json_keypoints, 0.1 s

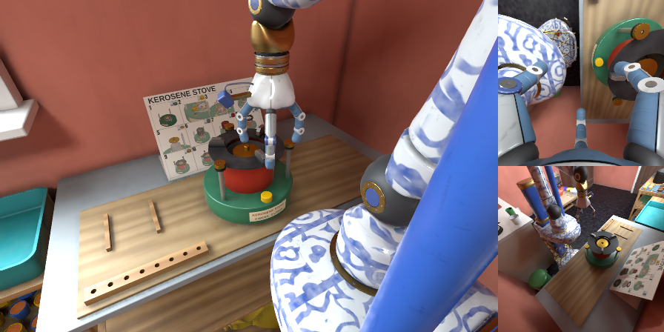R 292 90 1086, 0 0 -100, 86 -52 0, 110, tips 0 -63 147, 54 31 147, -55 32 147. Base. Camera -107 336 1366, 73 -36 -58, -46 -89 -3
{"arm": {"points": [291.4, 89.9, 1205.5, 236.1, 123.3, 1085.3, 347.1, 56.1, 1085.7], "thumb": [0.0, -62.8, 146.7], "index": [54.3, 31.5, 146.6], "middle": [-54.6, 31.6, 146.6]}, "base": [0.0, 0.0, 0.000]}

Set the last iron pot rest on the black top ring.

{"done": true}
